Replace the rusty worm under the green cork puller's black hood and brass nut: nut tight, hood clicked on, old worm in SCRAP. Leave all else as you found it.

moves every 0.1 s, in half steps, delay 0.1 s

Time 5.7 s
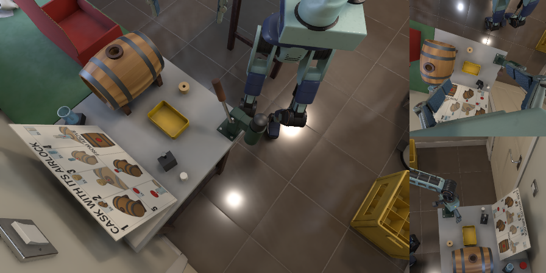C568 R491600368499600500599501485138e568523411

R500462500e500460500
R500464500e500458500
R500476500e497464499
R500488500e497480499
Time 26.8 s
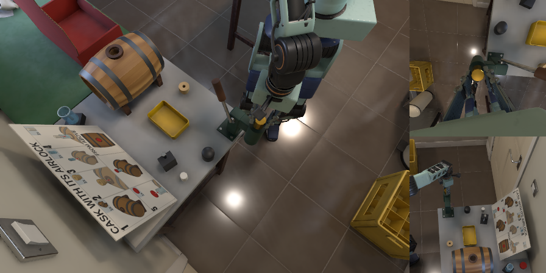C568 R543656325500600501401500515032e531541401

R500490500499438498500
hold
hold
hold
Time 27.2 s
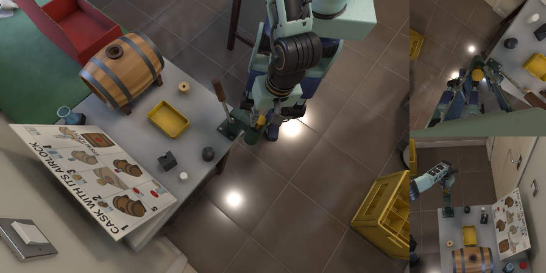C568 R543656325500600500401500488032e529544402

R501500502500500500500
hold
hold
hold
R500500500500500500500
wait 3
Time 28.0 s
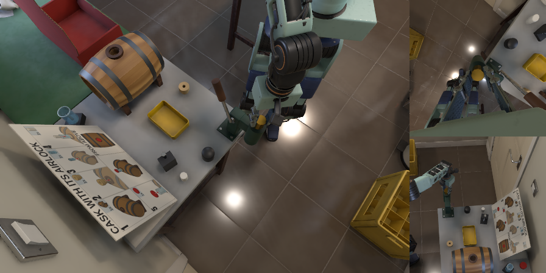C568 R543656325500600500401500487032e529544401

R500496500500502500514
R500492500500510500500
R501494502500546500500
R501500502500586500500
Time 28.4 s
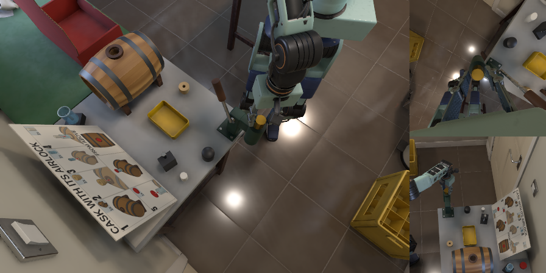C568 R543655325500600500400500494046e529543402

R502502499500604500500
R500500500500606500500
R500500500500604500500e532474486
R500500500501606502500
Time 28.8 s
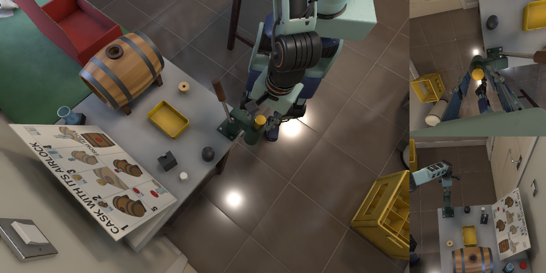C568 R543655326500600500425500566046e536536399

R500500500501604502500
R500500500500604500500
R501500502500606500500e532482486
R500502500500606500500
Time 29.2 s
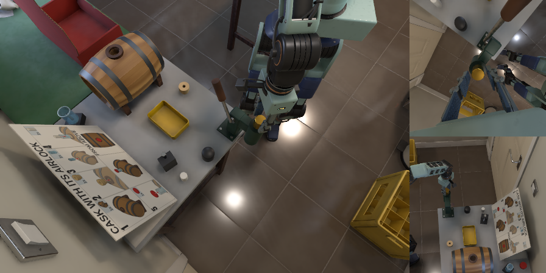C568 R543655326500600500494500600046e544531395

R500502500500604500500
R500500500501604502500
R500500500503606501500
R500500500500606500500
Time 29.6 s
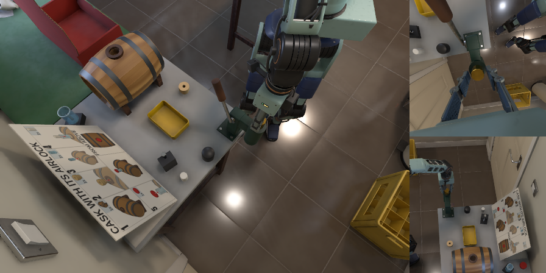C568 R543655326500600500574500568046e553527391

R500500500500606500500
R500500500500606500500e524492486
R500500500500604500500
R498500501501606502500
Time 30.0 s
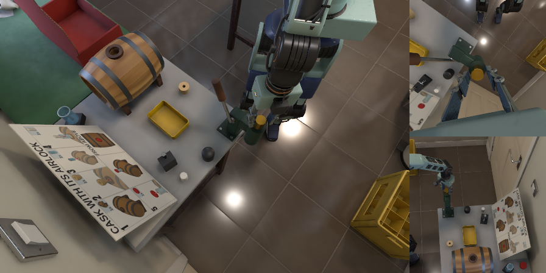C568 R543656326500600499600500504046e558525388

R500500500503606501500
R502500499500606500500
R500500500500606500500
R500498500500606500500
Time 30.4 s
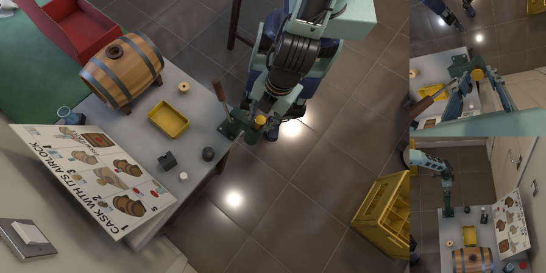C568 R543656326500600500572500431046e564523385

R500500500500604500500
R500500500500604500500e519498490
R500500500502606499500
R500500500502606499500
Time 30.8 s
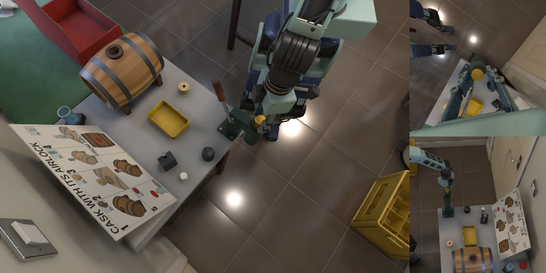C568 R543655326500600500502500400046e569523382

R500502500501606502500
R500500500501606502500
R500500500500606500500
R500500500500604500500
